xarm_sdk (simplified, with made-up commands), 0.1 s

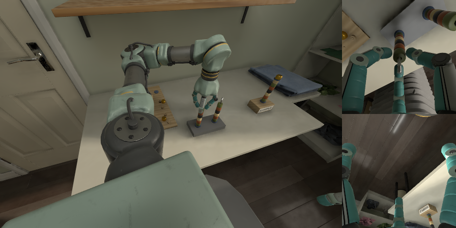R 451 -34 227, 0 0 -100, 0 100 0, 142, tips 0 -82 147, 71 41 147, -71 41 147. L 344 416 157, 0 0 -100, 98 -20 0, 28, tips 0 22 146, 19 -11 147, -19 -11 146. Base. Head 67 46. Camera 56 77 552, 26 64 -72, 92 -38 0
right.set_servo_cartesian([450.6, -33.6, 226.9, -179.9, -0.1, -180.0])
right.set_gripper_position(850)
right.move_thumb(0.0, -81.8, 146.7)
right.move_index(70.7, 40.8, 146.7)
right.move_middle(-70.7, 40.8, 146.7)
left.set_servo_cartesian([343.8, 415.8, 156.6, -179.7, 0.1, 78.2])
left.set_gripper_position(166)
left.move_thumb(0.0, 22.1, 146.5)
left.move_index(18.9, -11.1, 146.9)
left.move_middle(-18.6, -11.0, 146.3)
base.move(0.0, 0.0, 0.0)
head.move(67.4, 45.8)

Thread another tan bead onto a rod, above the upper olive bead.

right.set_servo_cartesian([450.5, -33.6, 226.9, -179.9, -0.1, -180.0])
left.set_servo_cartesian([343.9, 417.2, 196.0, -179.8, 0.1, 78.2])
left.set_gripper_position(172)
left.move_thumb(0.0, 21.8, 146.5)
left.move_index(19.2, -11.1, 146.9)
left.move_middle(-19.6, -11.0, 146.3)
head.move(67.3, 45.8)
